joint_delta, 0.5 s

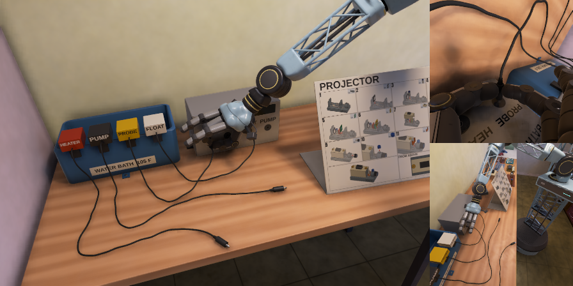R joints 61 71 51 100 -29 6 -67, 830 -179 61, 61 38 -70, 40 61 68, 4, tips 0 -17 159, 30 95 177, 0 11 161, -30 95 176. Torso joints 616. Camera 403 504 617, 42 -71 -56, -88 -47 -7

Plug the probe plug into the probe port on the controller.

R496497499501501503502504t500498500i500501500m500502500r500501500
